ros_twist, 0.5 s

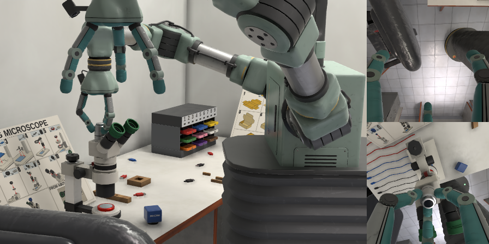R 532 -118 309, 1 0 -100, -99 -17 -1, 25, tips 0 -20 146, 19 11 146, -17 9 146. L 427 421 505, -1 0 -100, 0 -100 0, 142, tips 0 82 147, 71 -41 147, -71 -41 147. Base. Camera 317 1349 638, 0 -98 -21, -100 0 2

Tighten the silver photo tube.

right_twist: {linear: {x: -0.002, y: 0.000, z: 0.000}, angular: {x: 0.01, y: 0.00, z: -1.93}}
right_gripper: {position: 0.009}
right_thumb: {thumb_x: 0.000, thumb_y: 0.000, thumb_z: 0.000}
right_index: {index_x: 0.000, index_y: 0.000, index_z: 0.000}
right_middle: {middle_x: 0.000, middle_y: 0.000, middle_z: 0.000}
left_twist: {linear: {x: 0.000, y: 0.000, z: 0.000}, angular: {x: 0.00, y: 0.00, z: 0.00}}
left_gripper: {position: 0.142}
left_thumb: {thumb_x: 0.000, thumb_y: 0.000, thumb_z: 0.000}
left_index: {index_x: 0.000, index_y: 0.000, index_z: 0.000}
left_middle: {middle_x: 0.000, middle_y: 0.000, middle_z: 0.000}
cmd_vel: {linear: {x: 0.000, y: 0.000}, angular: {z: 0.000}}
